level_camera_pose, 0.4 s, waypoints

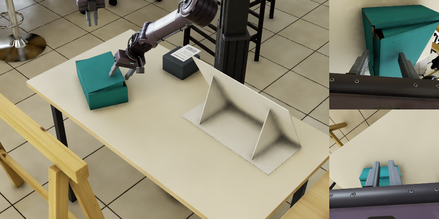R -304 1054 1820, -1 100 0, 95 1 32, 16. L -177 1141 1563, -47 86 17, -86 -41 -29, 57. Base. Camera 1240, 0 65 76, 100 0 0
R424763705499600500595501532016 L456785641453586517414459471057 B500500500

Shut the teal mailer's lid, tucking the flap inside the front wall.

R424764705 L458785642453587516414459470057
